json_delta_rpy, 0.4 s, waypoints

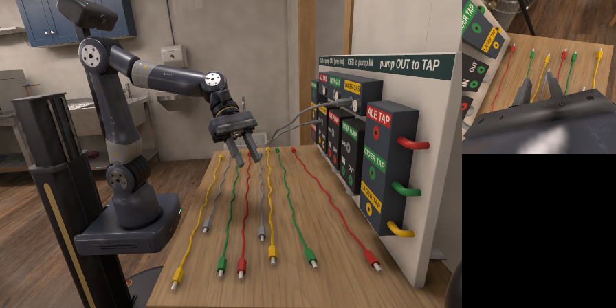R 467 -181 178, 36 -59 -72, -87 -50 -1, 34. Base. Camera 490 -758 404, -10 94 -34, 99 7 -10

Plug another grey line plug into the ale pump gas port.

{"arm": {"position": {"x": 16.6, "y": -23.0, "z": -94.5}, "rotation": {"roll": -0.6, "pitch": -0.4, "yaw": -17.3}}, "base": {"forward": 0.1, "left": 0.0, "turn_left": 0.0}}
